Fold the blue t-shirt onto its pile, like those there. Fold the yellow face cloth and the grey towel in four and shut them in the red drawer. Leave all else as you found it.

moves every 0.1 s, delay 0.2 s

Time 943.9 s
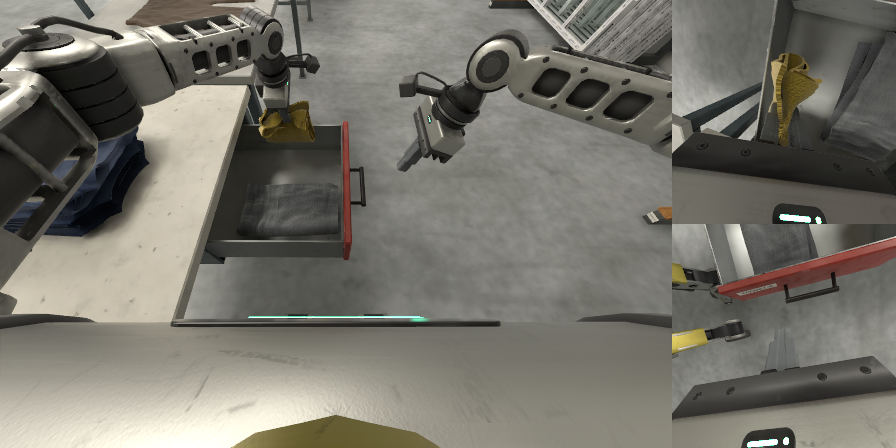C562 R536592333466594500501500600000e610538286 L468603385500596527500527404013e434537308 E500562

L500521502
L500520502501500500500
L500517501501500500500
L500515500
L500512499501500500500
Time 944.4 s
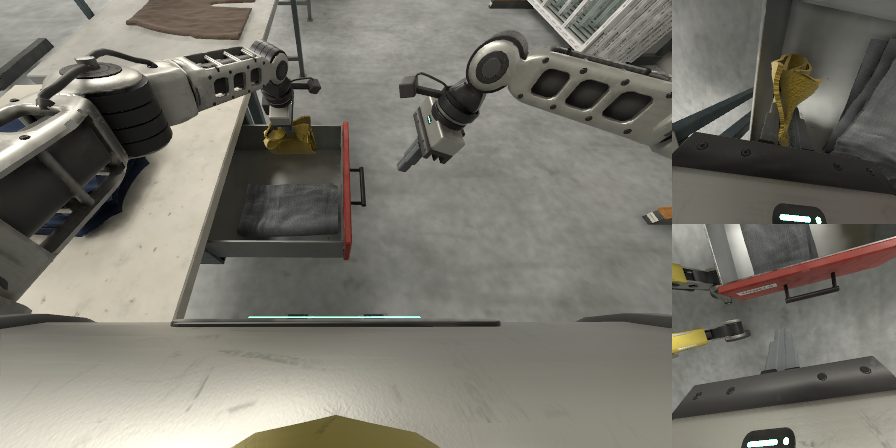C562 R536592333466594500501500600000e610538286 L468615386500596528500528404013e439543308 E500562

L500510497502500500500
L500509494
L499508492501500500500
L500507491501500500500
L500507490502500500500
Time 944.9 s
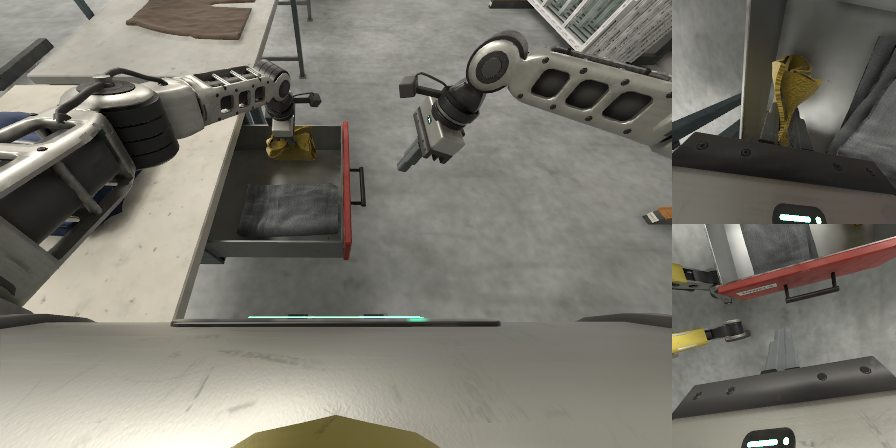C562 R536592333466594500501500600000e610538286 L468621385500595530500530405013e437546307 E500562

L500508490
L500508490501501500500
L500508491501501500500e492499500
L500509492501500500500
L500509493502500500500
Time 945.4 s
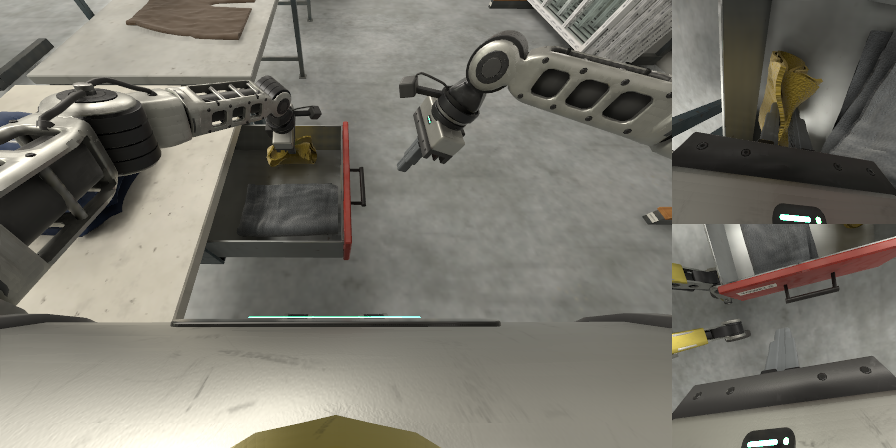C562 R536592333466594500501500600000e610538286 L468625379500595532500532405013e430547305 E500562

L500510492
L500510492
L500510493502500500500
L500510494
L500509495
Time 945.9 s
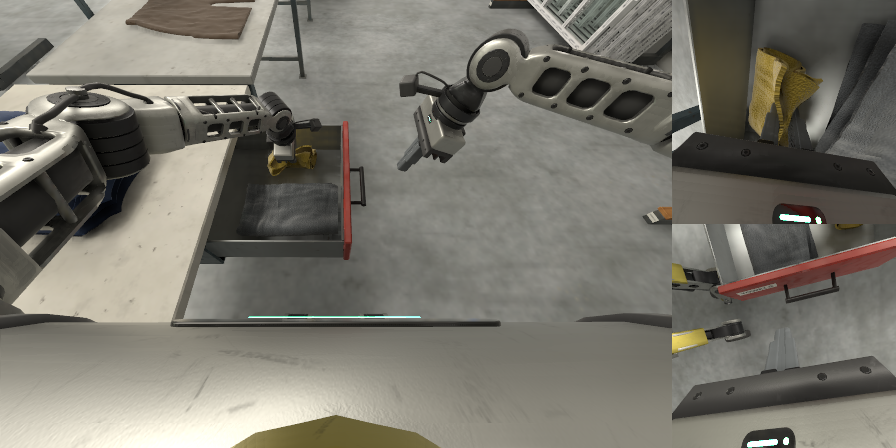C562 R536592333466594500501500600000e610538286 L468630375500594534500534406013e428548304 E500562

L500508496501500500500
L500508496502500500500
L500508496
L500507497
L500507498501500500500
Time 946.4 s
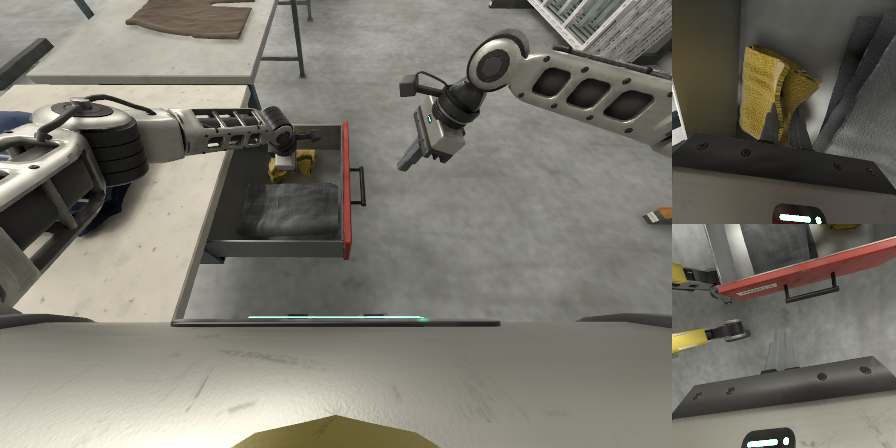C562 R536592333466594500501500600000e610538286 L468634373500593536500536407013e427550303 E500562

L500506498
L500504499
hold
L500501500
hold
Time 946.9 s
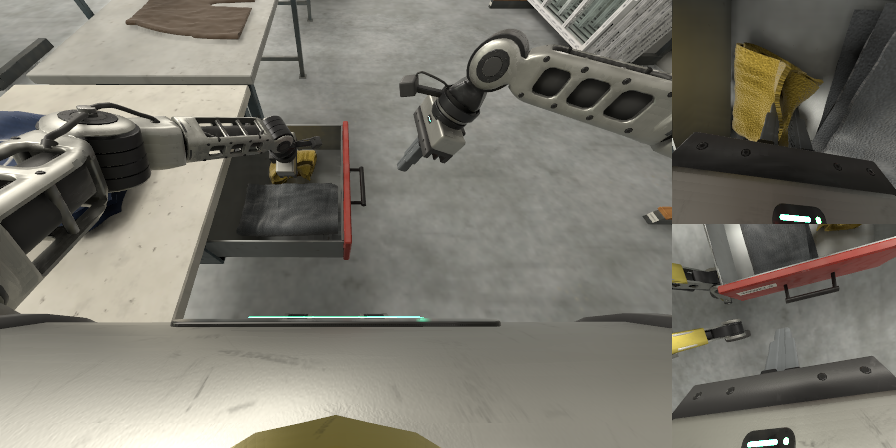C562 R536592333466594500501500600000e610538286 L468637372500593537500537407013e427552303 E500562

hold
hold
L500501499
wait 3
L500500499499501501508
L500500498497500501510
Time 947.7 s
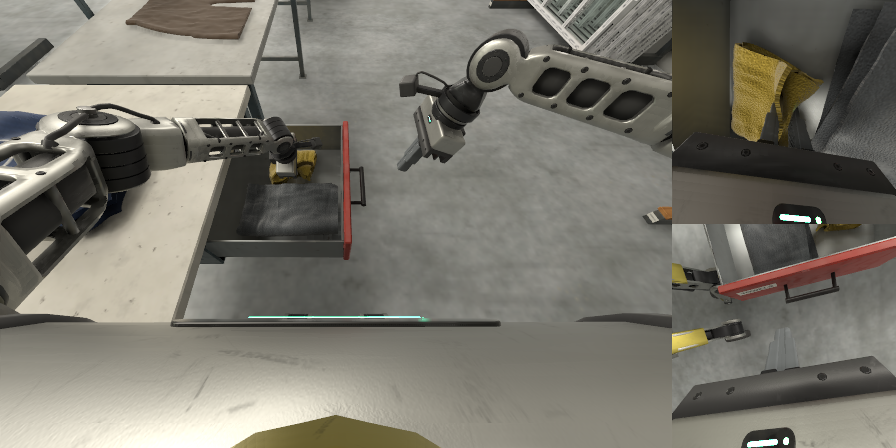C562 R536592333466594500501500600000e610538286 L468637371500593537500537407013e427552303 E500562

L500499497496500500507
L500498497496500500509
L499498497496500500500
L500498497496500500515
L500498496496500500500
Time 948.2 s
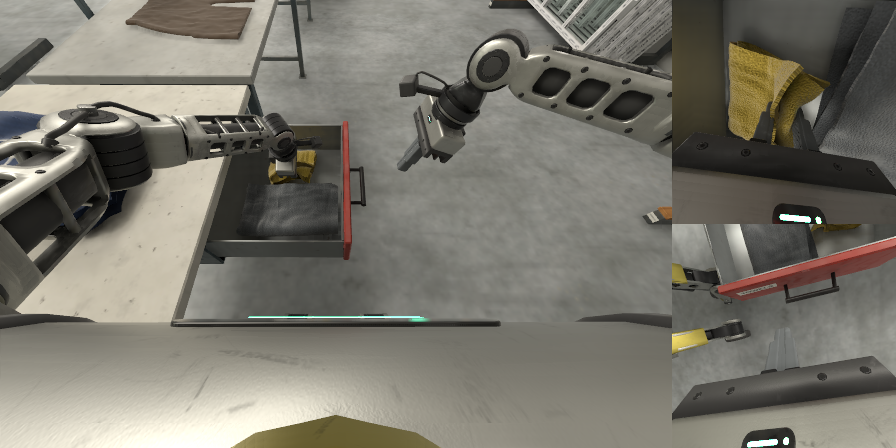C562 R536592333466594500501500600000e610538286 L468637370500595531500531405032e428551303 E500562

L500497496496500500507
L500497496496500500500
L500498495496500500507
L500498495496500500500
L500498495496500500507
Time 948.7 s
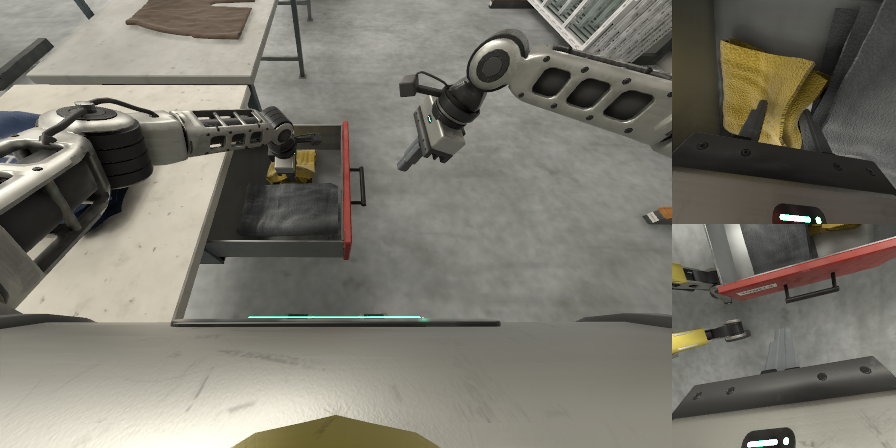C562 R536592333466594500501500600000e610538286 L468636367500597524499524403053e428551303 E500562

L500498496496500500500
L500498496495500500507
L500497497495500500500
L500497497496500500500
L500497498
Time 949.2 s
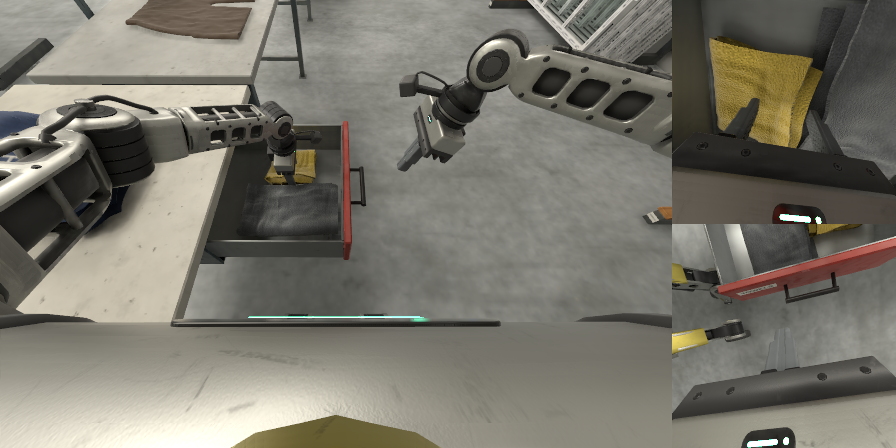C562 R536592333466594500501500600000e610538286 L467634365500599516500516401067e429550304 E500562

L500496500
L500494500
L500492499
L499490499
L498488500
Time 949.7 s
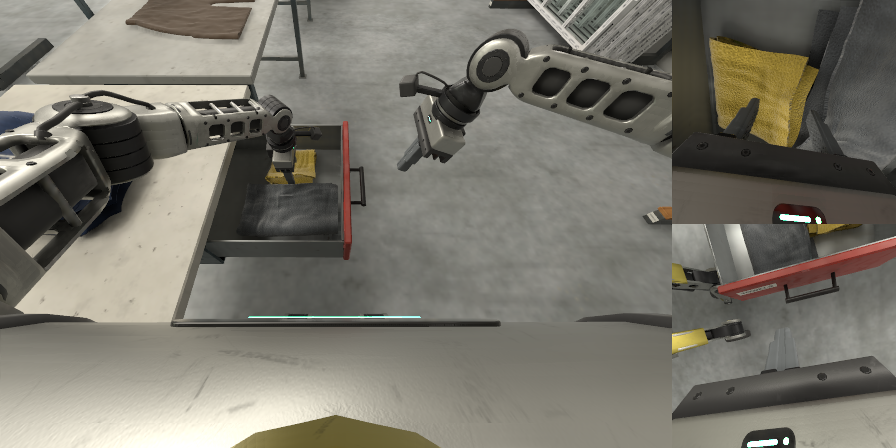C562 R536592333466594500501500600000e610538286 L468632365500599514499514401067e428549304 E500562

L498486499
L498485498e492488501
L497483498
L497481498
L497479497
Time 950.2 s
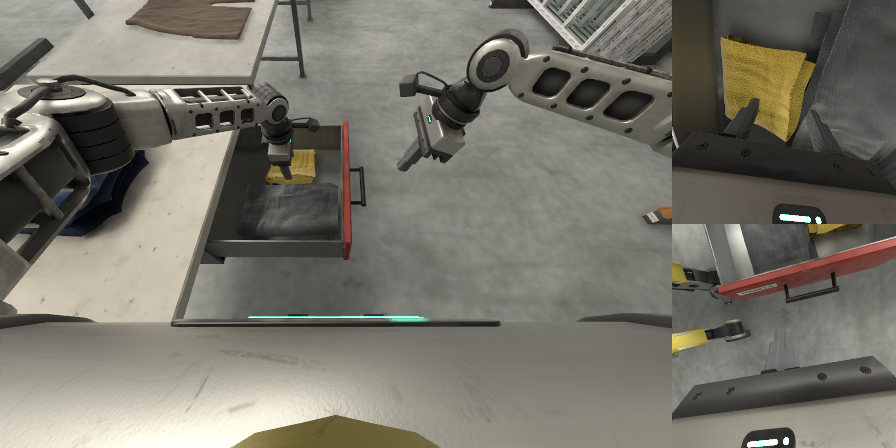C562 R536592333466594500501500600000e610538286 L466624364500599514500514401067e424544304 E500562

L496477497
L496475497
L496474496
L495472496
L495470496
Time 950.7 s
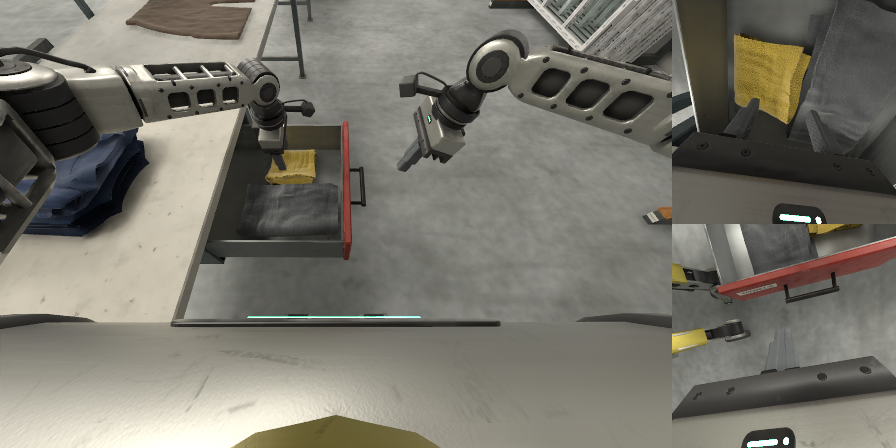C562 R536592333466594500501500600000e610538286 L464611362500599515500515401067e417537303 E500562

L494468496e488480497
L494466495
L493464494
L494465495
L496478497
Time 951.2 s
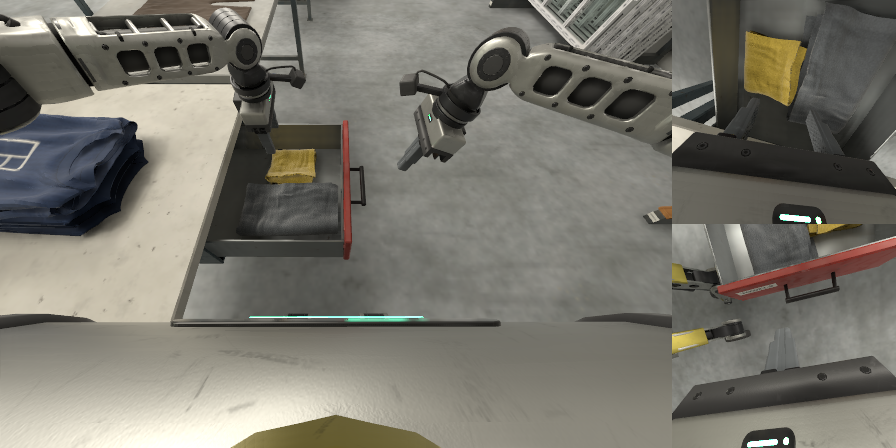C562 R536591333466594500501500600000e610538286 L461593360500599515500515401067e411527301 E500562

hold
hold
hold
R505499495500500499510 L518501497499500500492
R510498490500500498509 L536501494498500500485
R513498488500500497500 L544502493498500500500
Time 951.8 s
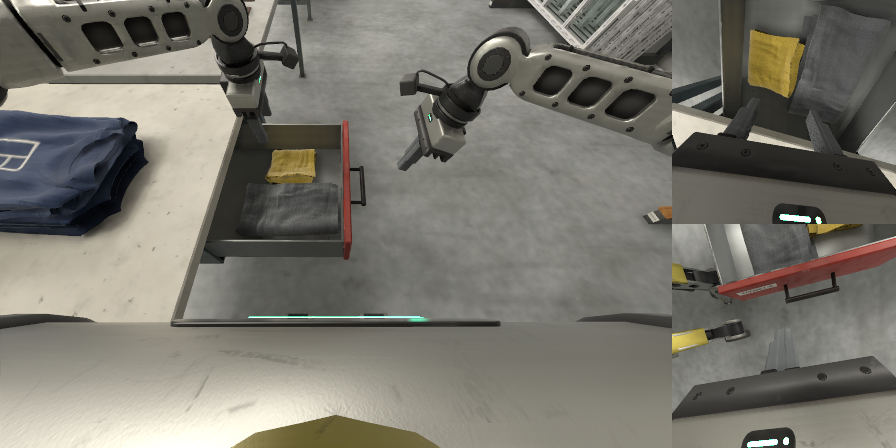C562 R536591332466594500501500600000e611538286 L461588359500599514500514401064e411525302 E500562

R513498488500500497505 L541502494498500500493e531499513
R512498488500500497500 L539503494498500500500
R512499488500500497509 L538503494498500500492
R512499488500500497500 L537505494498500500500
R512498488500500497504 L535505495498500500493
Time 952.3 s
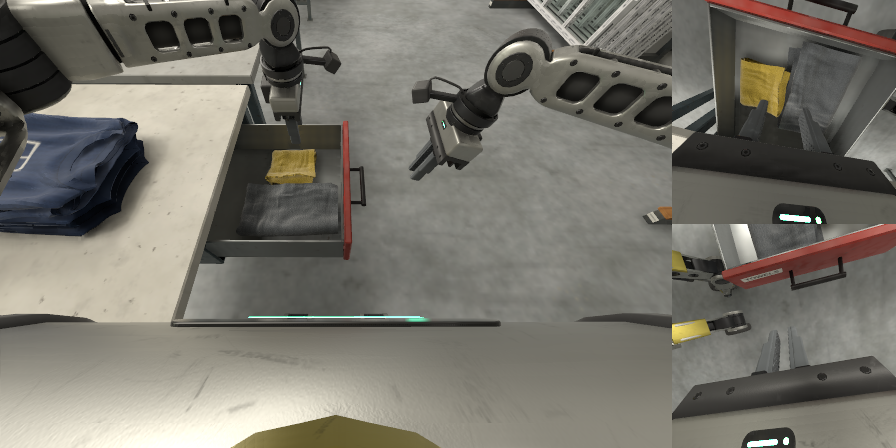C562 R542590326471596501501499600017e615536280 L483589355500599510500510401036e427526308 E500562

R513498488499500497500 L533506495498500500500
R512498488499500497504 L530507495498500500493
R512498488500500497500 L528507496498500500500
R512498488500500497504 L526507496498500499492
R512498488500500497500 L523508496498500499500e522502500
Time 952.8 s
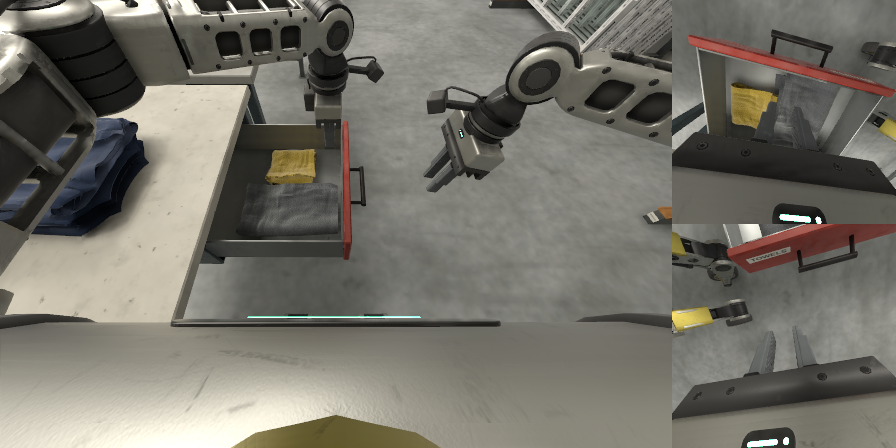C562 R549590320476597500501500600025e620534275 L500592353499600506500506400023e442529310 E500562

R512498488500500497504 L520508496498500500494
R513498488500500497500 L517508497498500500500
R512498488500500497504 L514509497498500500493
R512498488500499497500 L510509499498500500500
R512498488499500497505 L508509499498500500500
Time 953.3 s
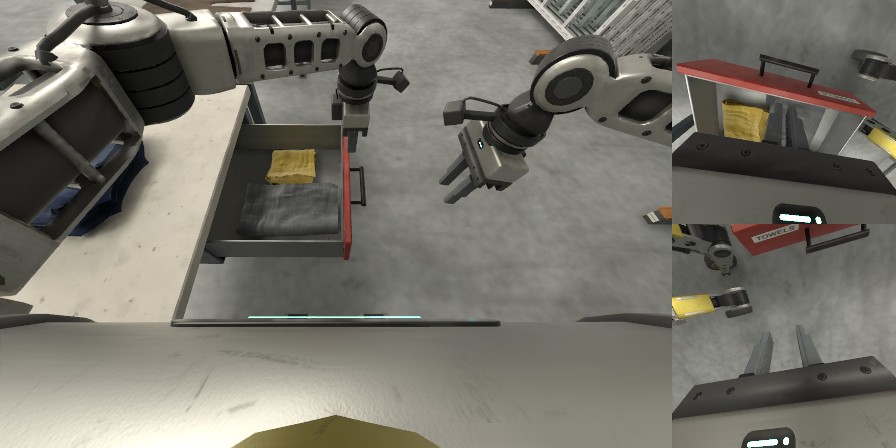C562 R556589313482598501501499600037e623532268 L511597351500600502500502400000e453532309 E500562

R512498488499500497500 L505510499499500501500
R512498488500500497504 L502511500500500503500
R513498488500500497500 L501513500500500504500
R513498488500500497504 L501514500500500504500
R512498488500500497500 L501516500500500504500
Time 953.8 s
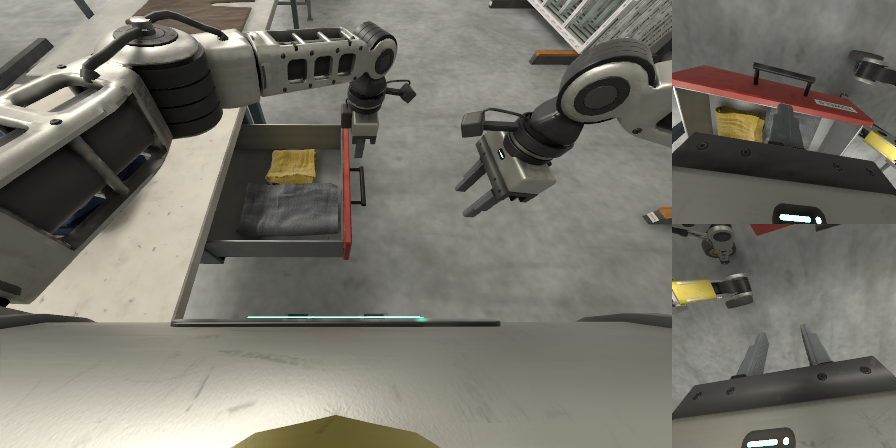C562 R562587307487599500501500600046e626530261 L514602351497600500500500400000e460535308 E500562

R511498489500500497500 L501518500500500504500
R507499493 L501519500500500504500
L500520500500500504500
L500521500501500504500
L500521500501500504500
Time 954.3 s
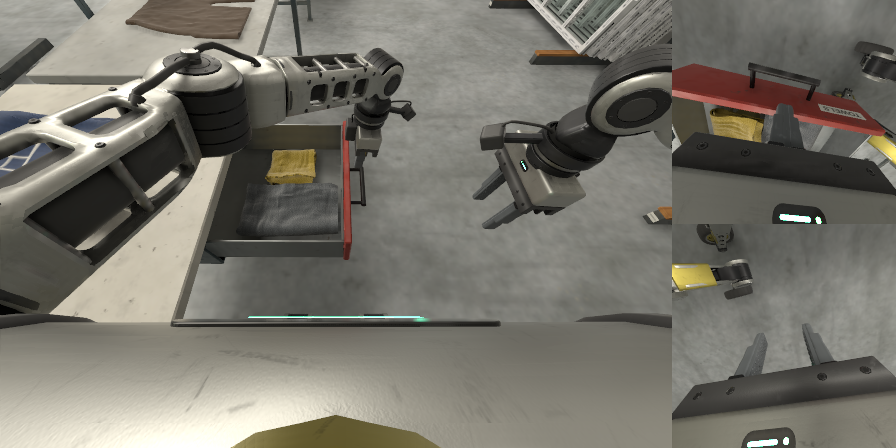C562 R567587302491600501501499600050e628529256 L515611351489599499500499400000e468541305 E500562

L500519500500500503500
L501516501501501502500
L500514500501501502500e519515486
L499509499500500502500e514512488
hold
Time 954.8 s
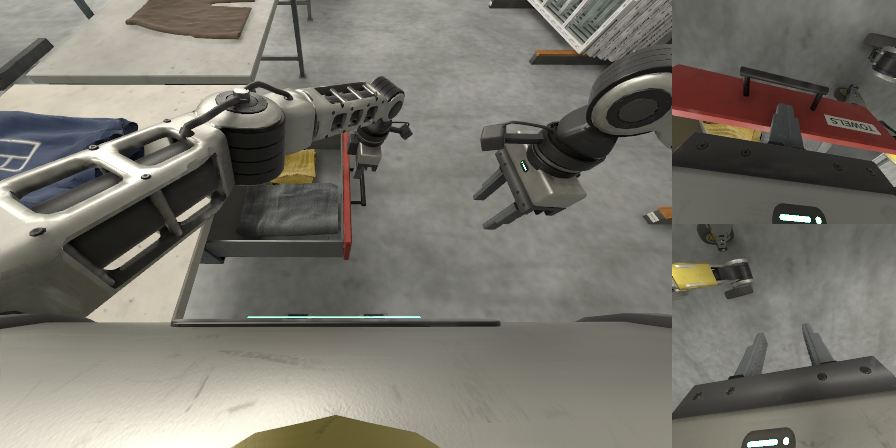C562 R567587302491600500501500600050e628529256 L515621351484599501499501400000e478547299 E500562

hold
hold
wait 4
L499499501
L497499501
L496500501500500501500
